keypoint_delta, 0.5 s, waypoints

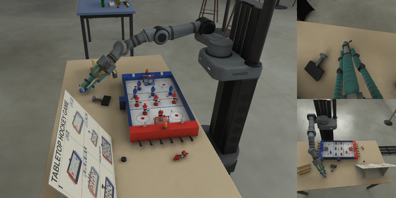R -337 700 1171, -64 56 -53, -77 -41 49, 30. Base. Camera 739, 1 55 83, 100 -1 0

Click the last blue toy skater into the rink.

R500485500495498504507504497
